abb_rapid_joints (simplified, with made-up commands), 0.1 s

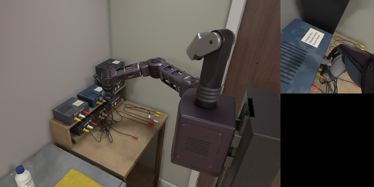R joints 91 46 -106 72 74 -73 142, 609 -320 956, 39 31 -87, -19 -90 -40, 11, tips 15 22 90, 15 55 91, 5 36 55, -8 35 48, -18 35 44. Torso joints 708. Base. Camera 56 538 1619, 30 -80 -51, -93 -37 3
MoveAbsJ [90.5,45.6,-106.5,71.7,74.1,-72.7,142.5], v10, fine, tool0;
g_MoveTo 10.9;
Set_thumb [14.7,22.0,90.3];
Set_index [14.6,54.6,91.3];
Set_middle [5.5,36.5,54.8];
Set_ring [-8.5,35.1,48.1];
Set_little [-18.4,34.6,44.1];
Set_torso [708.3];
Set_base [0.0,0.0,0.0];

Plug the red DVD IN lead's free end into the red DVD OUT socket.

MoveAbsJ [91.2,47.0,-106.3,73.4,74.1,-72.8,141.1], v80, fine, tool0;
Set_thumb [14.7,23.0,90.3];
Set_index [14.3,56.4,91.2];
Set_middle [5.5,36.2,59.8];
Set_ring [-8.6,34.0,52.0];
Set_little [-17.4,33.6,48.1];
Set_base [0.1,0.0,0.0];
